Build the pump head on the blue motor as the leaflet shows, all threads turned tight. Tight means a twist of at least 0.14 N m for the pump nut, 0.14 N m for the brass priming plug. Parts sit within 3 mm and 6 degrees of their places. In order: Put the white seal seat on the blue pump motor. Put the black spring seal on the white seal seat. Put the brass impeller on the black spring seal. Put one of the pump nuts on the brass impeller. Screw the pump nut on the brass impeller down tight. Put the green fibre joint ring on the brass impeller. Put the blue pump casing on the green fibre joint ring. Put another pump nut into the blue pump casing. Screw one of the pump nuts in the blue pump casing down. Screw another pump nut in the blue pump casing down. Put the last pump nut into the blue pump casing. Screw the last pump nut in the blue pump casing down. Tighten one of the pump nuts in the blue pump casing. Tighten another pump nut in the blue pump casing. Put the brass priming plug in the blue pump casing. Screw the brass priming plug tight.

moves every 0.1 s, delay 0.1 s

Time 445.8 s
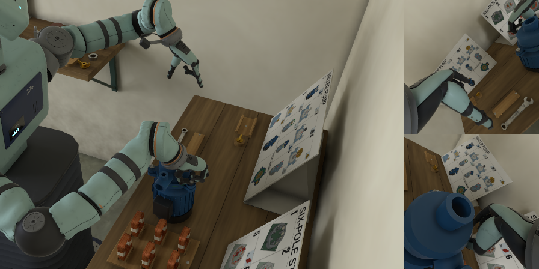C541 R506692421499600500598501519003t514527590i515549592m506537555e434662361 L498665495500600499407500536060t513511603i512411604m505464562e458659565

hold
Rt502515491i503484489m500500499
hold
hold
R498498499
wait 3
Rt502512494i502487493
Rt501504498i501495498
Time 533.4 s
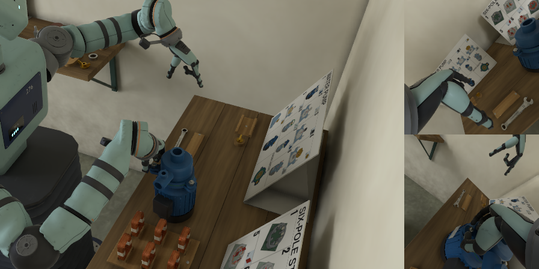C541 R481692434500600500541500591011t514523590i515556591m505537562e431674359 L498665495500600499407500536060t513511603i512411604m505464562e458659565

R500500499500472500500
R499499500500472500500
R498498500500473500500
R498499499500473500500
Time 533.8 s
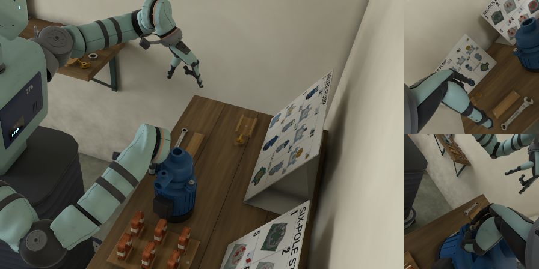C541 R481692434500600500500500600011t514523590i515556591m505537562e435673365 L498665495500600500407500536060t513511603i512411604m505464562e458658565

R499499499500473500500
R499499499499473500500
R499499499499475500500
R499498500500485500500
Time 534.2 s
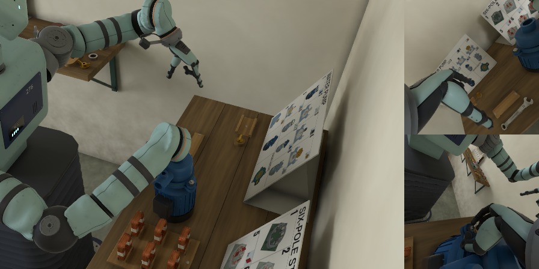C541 R481692434500600500459500591011t514523590i515556591m505537562e439670372 L498665495500600500407500536060t513511603i512411604m505464562e458658565

hold
hold
hold
R499499500
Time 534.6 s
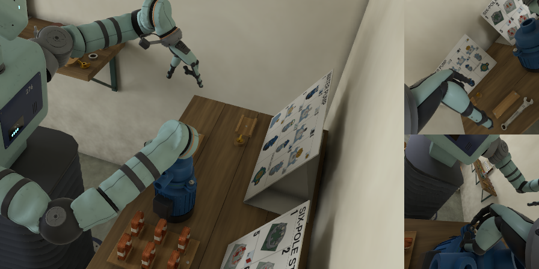C541 R481692434500600500451500587011t515523591i515556591m505537562e440669373 L498665495500600500407500536060t513511603i512411604m505464562e458659565

hold
Rt499501500
hold
Rt498501500
Rt499502500i500498500
Rt499505500i500495500
Rt500505500
Ri500497500
Ri500501500
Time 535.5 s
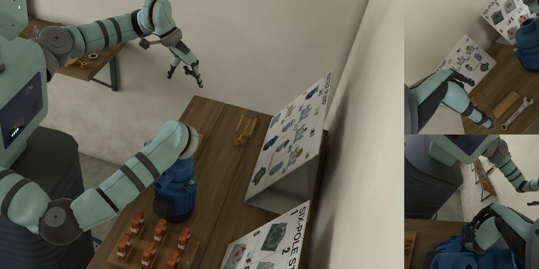C541 R481692434500600500452500587006t515526591i515553592m505537562e440669373 L498665495500600500407500536060t513511603i512411604m505464562e458659565

hold
Rt499502500
Rt499502500
Rt499503500
hold
Rt499503499
Rt499503499
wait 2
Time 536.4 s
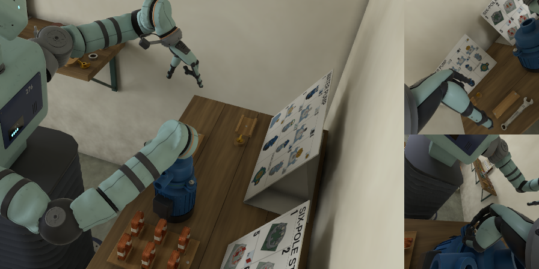C541 R481692434500600500452500587002t515531590i515553592m505537562e440669373 L498665495500600500407500536060t513511603i512411604m505464562e458659565

Rt499500499i500497499
Rt500506496i501491496m500500498
Rt501512492i503486492m500500497
Rt501515491i503485491
Ri503484491m500500497
R499499500500508500500
R499499501500518500500m500500497e494509492
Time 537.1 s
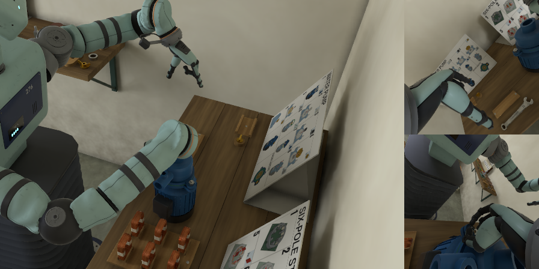C541 R481692434501600500456500590001t515531590i517552592m505537558e439670372 L498665495500600499407500536060t513511603i512411604m505464562e458659565

R499499501500523501500t502516490
R499498502500523501500
R500498502500514500500t505516490m500500498
R500498502500505500500
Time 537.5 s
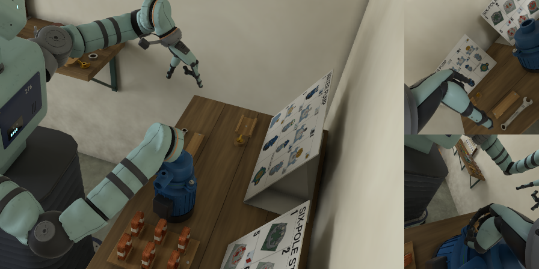C541 R480692434500600500483500599001t512531590i517551592m505537556e436673367 L497665495500600500407500536060t513511603i512411604m505464562e458659565

hold
Rm500500498
hold
hold
Rt507517489m500501499
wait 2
R499499501500500500500
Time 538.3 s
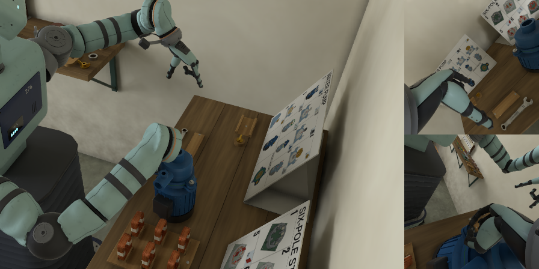C541 R480692434500600500484500599001t512531591i517551592m505538553e436673367 L498665495500600500407500536060t513511603i512411604m505464562e458659565

hold
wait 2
Rt508517488
R499499500
hold
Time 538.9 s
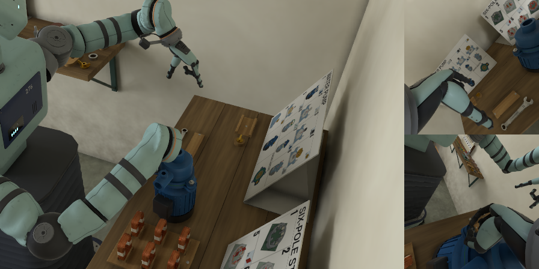C541 R480692434500600500484500599000t517533590i517550591m505538553e436673366 L498665495500600500407500536060t513511603i512411604m505464562e458659566

Rt499509496i502486492
Ri501487493
hold
R501499497t500509495i503486492
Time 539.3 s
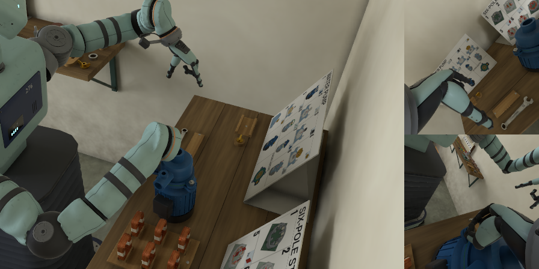C541 R480692435500600500484500599000t517540587i516548591m505538553e436673366 L497665495500600499407500536060t513511603i512411604m505464562e458659565

hold
Rt500509494i502485491
Rt499507496i502487493m500500501
Rt499497500i501496497m500499504
Rt497487503i499505500m500498507
Rt497484504i498508501m500499507
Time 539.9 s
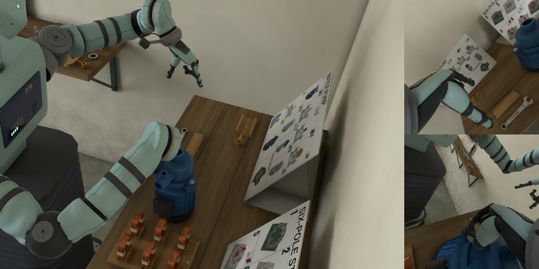C541 R480692434500600500484500599000t517539587i516548591m505537555e436673366 L498665495500600499407500536060t513511603i512411604m505464562e458659565

Rt497483504i498509501m500500506
Rt498485503
Rt499493501i499502500
Rt500500499i500499500
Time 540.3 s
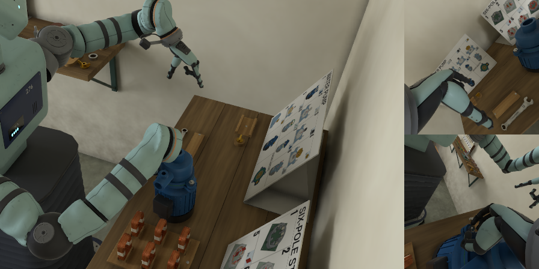C541 R481692434500600500484500599014t514520591i514557592m505536562e436673366 L498665495499600500407500536060t513511603i512411604m505464562e458659565

Rt500503500
hold
hold
hold
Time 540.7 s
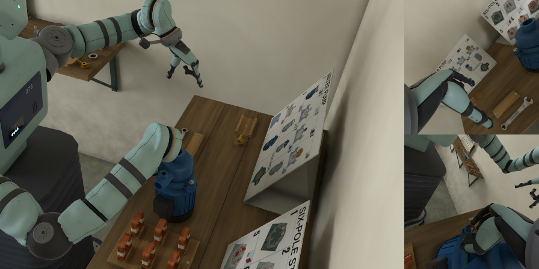C541 R480692434500600500484500599011t514522591i514556592m505537562e436673366 L498665495500600499407500536060t513511603i512411604m505464562e458658566

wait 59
Li501500500m500500501
Li502500500m499500511
Li504499500m498487530
Li504499500m498460540
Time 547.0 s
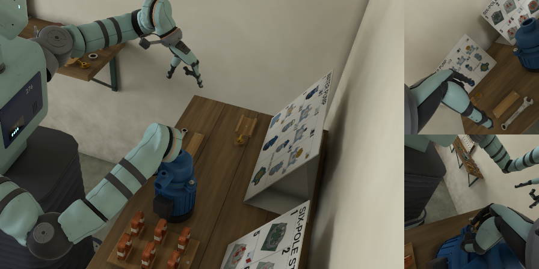C541 R480692434500600500484500599011t514523591i514556592m505537562e436673366 L498665495500600499407500536061t513511603i514411604m505463575e458658566

Lm499450531
Li502500500m500459513
Lm500481502
Lm500492499
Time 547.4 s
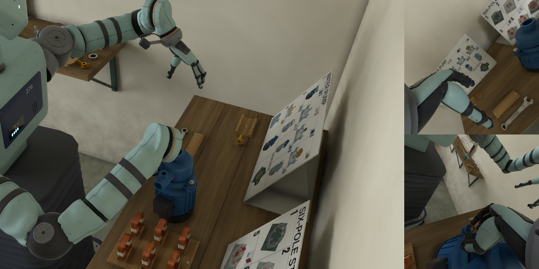C541 R480692434500600500484500599011t514523591i514556592m505537562e436673366 L498665495500600499407500536081t513511603i518411604m503414605e458658566

Lm500496500
Lt500495501i500503501m500501500
R499498500 L511500501t500489501i500511501m500508500
R500496501 L528503503t500484501i500516501m500512500
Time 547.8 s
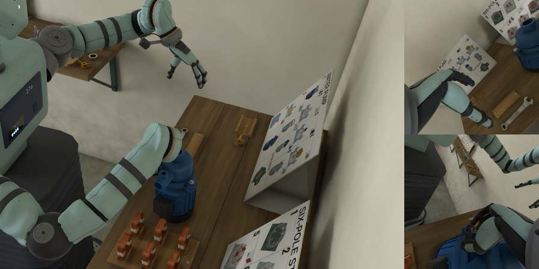C541 R480692434500600500484500599011t514523591i514556592m505537562e436673366 L500665495499600499407500536079t513506604i518415605m503414605e458659565

R501491501500501500500 L541505505500499500500t500487500i500513500m500512500
R500485500 L549506507t499488500i500512500m500512500e514519476
R499481499 L551509507t499487500i500513500m500512500
R498480499 L551512506501499498500t500486500i500512500m500512500
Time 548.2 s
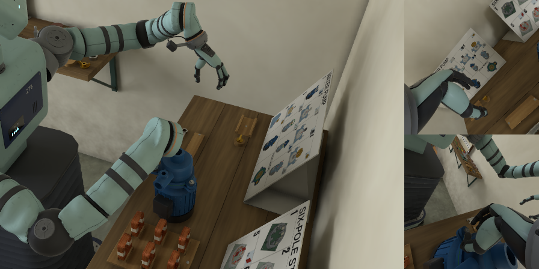C541 R481687434500600500485500599011t514523591i514556592m505537562e437669367 L521669498498600499407499536046t512490605i518432605m503429605e463666556

R498480499 L548518506t500488500i500511500m500512500
R498480499 L543526506501499498500t500497500i500505500m500508500
R498480498 L536536505t500497500i500504500m500505500
R498481497 L527543504m500501500
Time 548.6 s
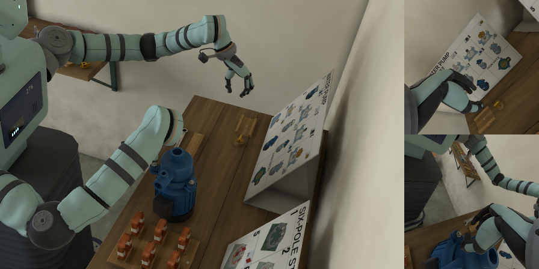C541 R481678434500600500485500599011t514523591i514556592m505537562e437663367 L541681501498600500406499535027t512481605i518442605m503441605e467673547

R498481495 L518548502500499498500t500501500i500501500m500501500
R497482493 L509551501t500499500
R497483491500505500500 L503548501501499499500t501495499i500503499m500503499
R496484489500513500500 L499542500501499499500t500499500i500501500m500501500
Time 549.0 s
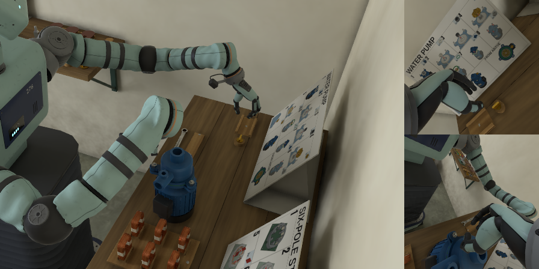C541 R480671431500600500488500599011t514523591i514556592m505537562e437658365 L547703502499600500406499534024t513479605i518444605m503442605e465683546

R496486486500517500500 L498529499t500495499i500503500m500502500
R496488485501518500500 L498515499t500501500i500499500
R495491484501518500500 L498506500i500499500
R495493482500518500500 L499502500
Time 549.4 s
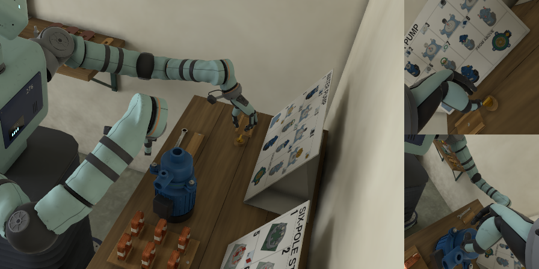C541 R479666425500600500516500599011t514523591i514556592m505537562e431655357 L546712502500600500406500533020t513477604i518445605m503444605e463688546

R496495482500518500500
R495496482500518500500
R495497482500517500500 Lm500499500
R495498482500517500500
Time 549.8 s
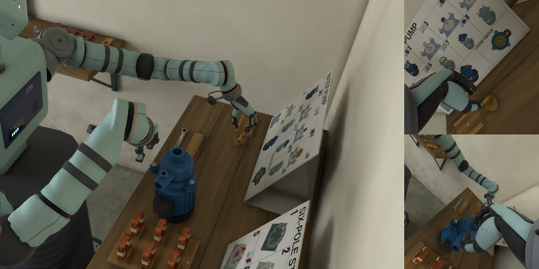C541 R478665418500600500539500592011t514523591i514556592m505537562e425653350 L547713502500600500406500533022t513478604i518444605m503444605e463688546

R495499482500518500500
R495499482500518500500
R496499482500518500500
R496498482500518500500
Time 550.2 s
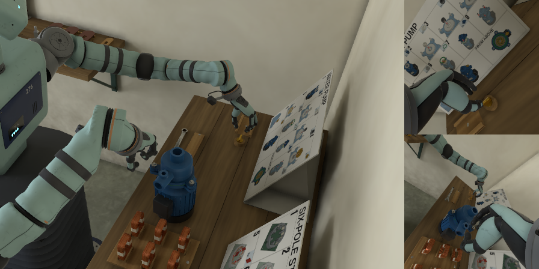C541 R476665409500600500566500575011t514523591i514556592m505537562e415650342 L547713502500600500406500533022t513478604i518444605m503443605e463688546

R495498482500517500500e485496491
R495499482500517500500e486498492
R495499482500518500500
R495498482500518500500
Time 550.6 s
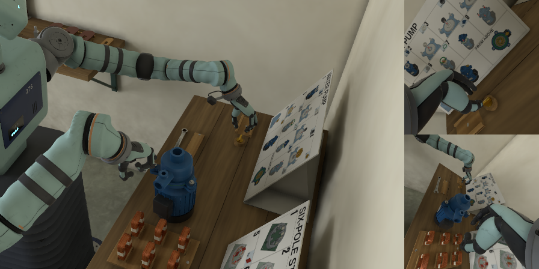C541 R475665400501600500584499555011t514523591i514556592m505537562e408648338 L547713502500600500406500533022t513478604i518444605m503443605e463688546

R495498482500518500500 L498498500
R496498482499518500500
R496498483499518500500
R495499483500518500500
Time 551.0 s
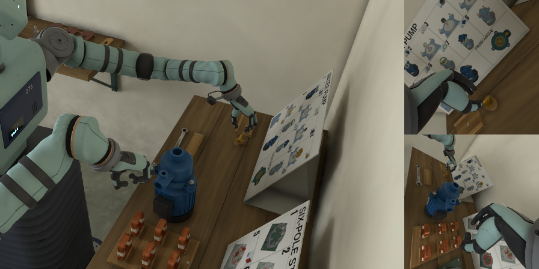C541 R473665392500600500596500529011t514523591i514556592m505537562e401644335 L546713502500600500406500533022t513478604i518444605m503443605e463688546

R495499482500517500500
R495498482500517500500
R495498483500518500500
R496499483500518500500
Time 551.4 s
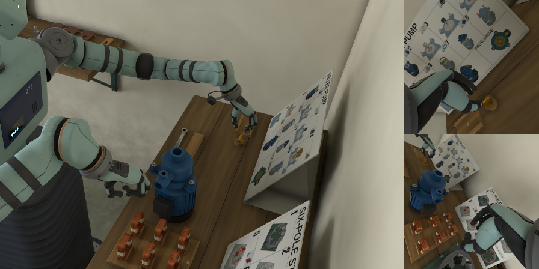C541 R472665384500600501600500502011t514523591i514556592m505537562e396641334 L546713502500600500406500533022t513478604i518444605m503443605e463688546

R497498488499512500500
R498498495499505500500
hold
hold
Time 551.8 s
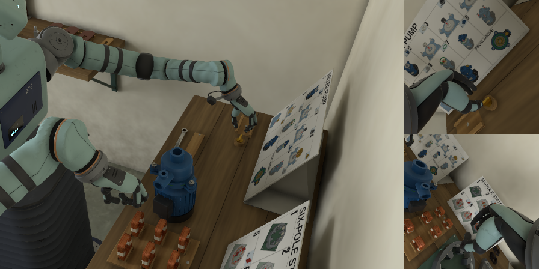C541 R471665381501600500600499490011t514523591i514556592m505537562e394640334 L546713502500600500406500533022t513478604i518444605m503443605e463688546

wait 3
R499499502
hold
hold
L499505501500499500500
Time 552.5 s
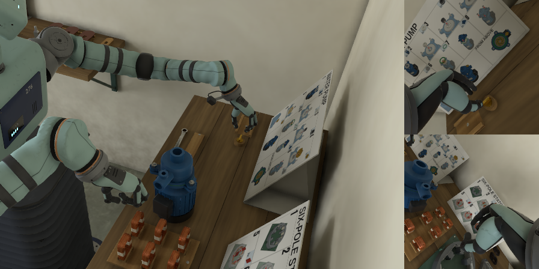C541 R472665381501600500600499491011t514523591i514556592m505537562e395640334 L546713502500600500406500533022t513478604i518444605m503443605e463688546

L500512501
L500519500499499500500
L499523500
L499518501
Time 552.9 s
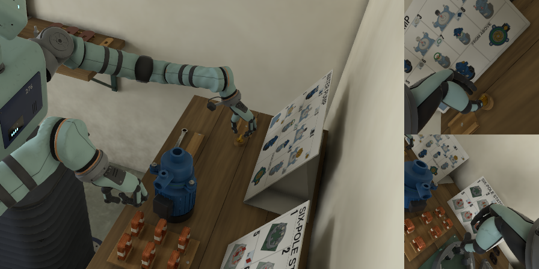C541 R472665381501600500600499491011t514523591i514556592m505537562e395640334 L547721502500600500405500532022t513478604i518444605m503443605e461691545

L499509501
hold
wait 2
L499499500t500496500i500504500m500505500
hold
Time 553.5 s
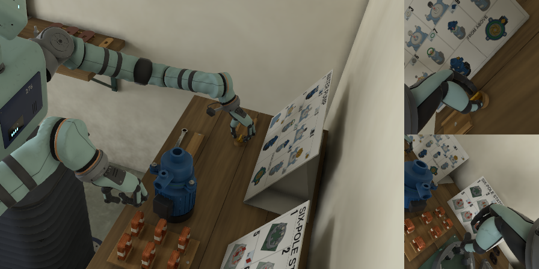C541 R471665381501600500600499491011t514523591i514556592m505537562e395640334 L547724502500600500405500532022t513478604i518444605m503443605e461692545

Lt500496500i500504500m500505500
Lt500496500i500504500m500505500
Li500504500m500505500
Lt500497500i500504500m500505500
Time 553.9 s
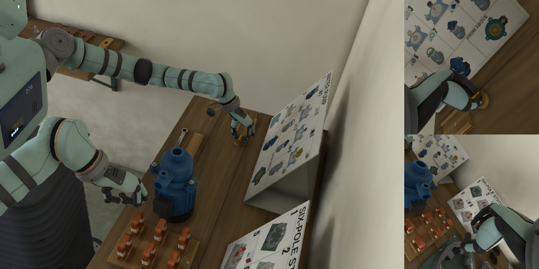C541 R472665381501600500600499491011t514523591i514556592m505537562e395640334 L547724502500600500405500532011t513473604i518449605m503450605e461692545

Lt500496500i500505500m500505500
Li500505500m500505500
Lt500496500i500505500m500505500
Lt500499500i500502500m500501500
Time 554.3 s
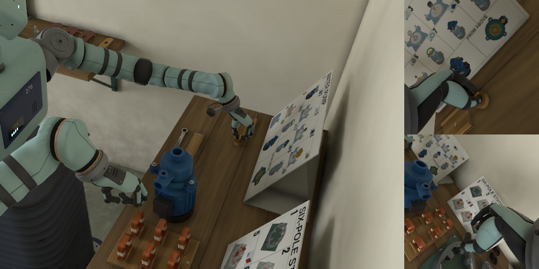C541 R472665381501600500600499491011t514523591i514556592m505537562e395640334 L547724502500600500405500532004t513470605i518454606m503455606e461692545

Lt500493498i499504498m500502498
Lt501487495i499508496m500504497
Lt501484493i499510495m500506496
hold
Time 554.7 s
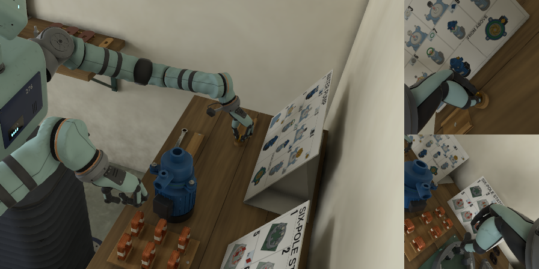C541 R472665381501600500600499491011t514523591i514556592m505537562e395640334 L547724502500600500405500532001t513469604i517455605m503455605e461692545

Lt501485494i499510496m501506497
hold
hold
L499495500
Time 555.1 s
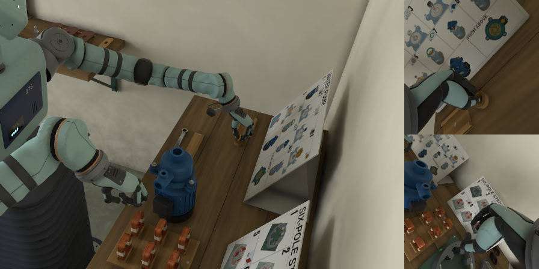C541 R472665381501600500600499491011t514523591i514556592m505537562e395640334 L547724502500600499405500532001t513469604i517455605m504455605e461692545

R497498497 L499491501
R490498480 L498487501
R482499464 L498482500
R482499466 L498466499
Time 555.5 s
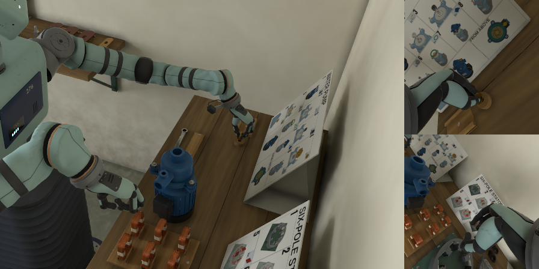C541 R468665373501600500600499491011t514523591i514556592m505537562e385639332 L547719503500600500405500532001t513469604i517455605m504456605e461691545

R488498476 L498450499
R494498488500500501500 L499444501500499500500
R498499497 L500444501
L500445501500497500500
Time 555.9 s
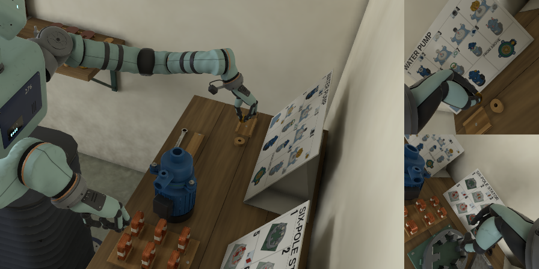C541 R465665366500600500600500491011t514523591i514556592m505537562e379638331 L547696502500600499405500531001t513469604i517455605m504456605e466680545

L499444500500494500500
L498443500500492500500
L497444499501492500500
L493450492501492500500
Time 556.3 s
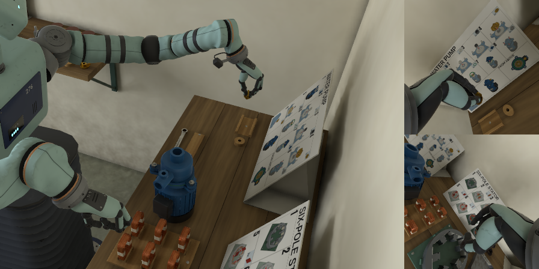C541 R465665366500600500600500491011t514523591i514556592m505537562e379638331 L547672502500600500402500521001t513469604i517455605m504456605e470666541

L488458484500493500500
L481471476500493500500
L475482468500492499500
L471491461500492499500
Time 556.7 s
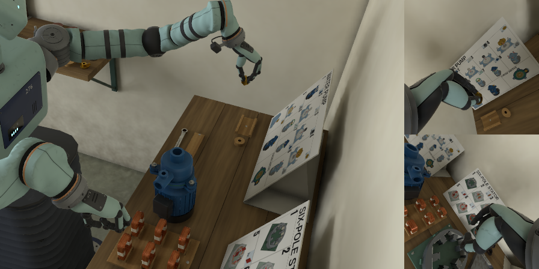C541 R465665366500600500600500491011t514523591i514556592m505537562e379638331 L539659491501600500400501509001t513469604i517455605m504456605e472658536

L468496457500493500500
L467498456500493501500e504495476
L467499456500493501500
L467499456499493500500
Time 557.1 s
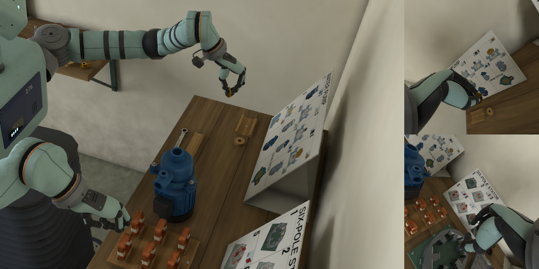C541 R465665366500600500600500491011t514523591i514556592m505537562e379638331 L527658474500600501400500499001t513469604i517455605m504456605e473656530

L467498456499492500500
L467498456499492500500e498470474
L467497457499493500500e495464473
L467497457499493501500e492466468
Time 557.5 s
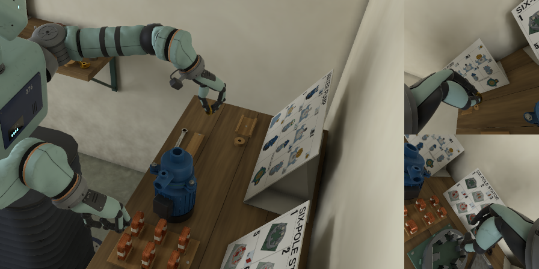C541 R465665366500600500600500491011t514523591i514556592m505537562e379638331 L511659451501600501401501486001t513469604i517455605m504456605e473642516

L467498457499493501500e489469463
L467498457499492500500e485470460
L467499458500493500500e480472457
L467502458500496500500e479480458
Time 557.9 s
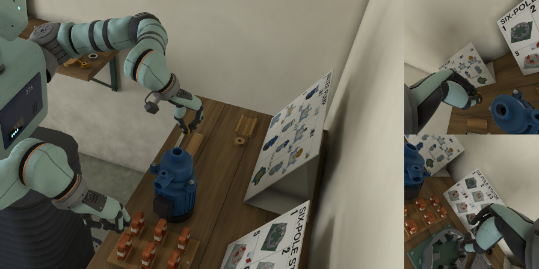C541 R465665366500600500600500491011t514523591i514556592m505537562e379638331 L497659431501600501403501474001t513469604i517455605m504456605e466627498

L470508461e483496461
L479513473
L489520487
L495515497
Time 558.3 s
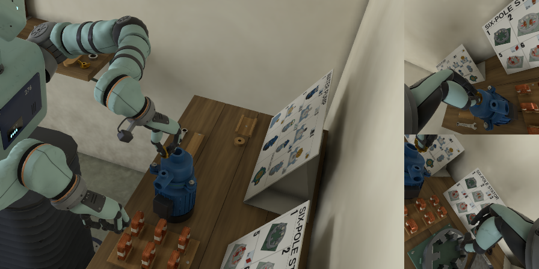C541 R465665365500600500600500491011t514523591i514556592m505537562e379639331 L488665418500600501404501473001t513469604i517455605m504456605e461627486

L498509502t500485494i500511495m500505498
L499503502
L498500501
hold
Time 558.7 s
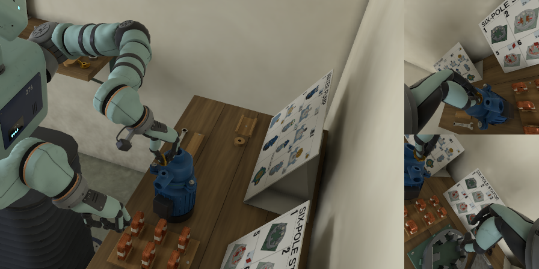C541 R465665366500600500600500491011t514523591i514556592m505537562e379639331 L488668418500600501404501473001t512469604i517455605m503455606e462629486

L499499501
L500499502
hold
hold
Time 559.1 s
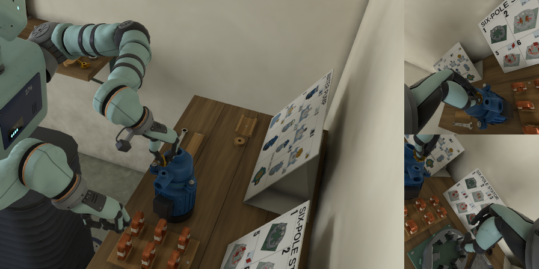C541 R465665366500600500600500491011t514523591i514556592m505537562e379639331 L488669418500600501404501473001t512469604i517455605m503455606e462629486

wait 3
L499498502
hold
hold
L499508503499500500500
L498516503498500500500
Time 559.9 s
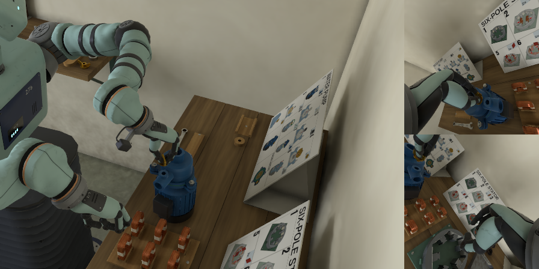C541 R465665366500600500600500491011t514523591i514556592m505537562e379639331 L488669418500600501404500473001t512469604i517455605m503455606e463630487

L499512502
L499505502
hold
hold
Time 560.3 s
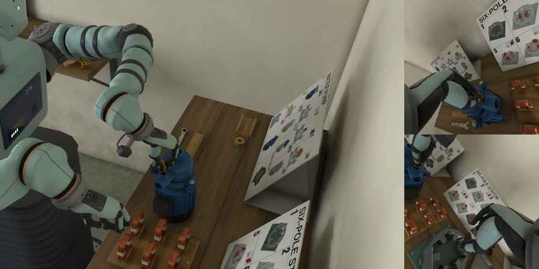C541 R465665366500600500600500491011t514523591i514556592m505537562e379639331 L488674418500600499404500473001t512469604i517455605m503455606e464632488

hold
L499499501
L499501501
L499503501
L499503501
